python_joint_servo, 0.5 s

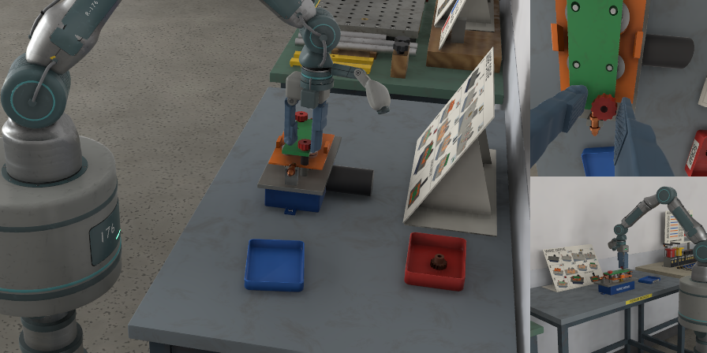R joints -21 31 99 0 50 121, 551 198 146, -1 -1 -100, 99 -17 -1, 40. Torso joints 208. Base. Camera 867 -1450 941, -22 86 -46, 97 25 2
arm.servo_j([-0.365, 0.549, 1.730, -0.006, 0.868, 2.107])
arm.gripper.move(0.040)
torso.move(0.208)
base.move(0.000, 0.000, 0.000)

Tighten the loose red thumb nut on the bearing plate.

arm.servo_j([-0.397, 0.547, 1.734, -0.002, 0.865, 0.936])
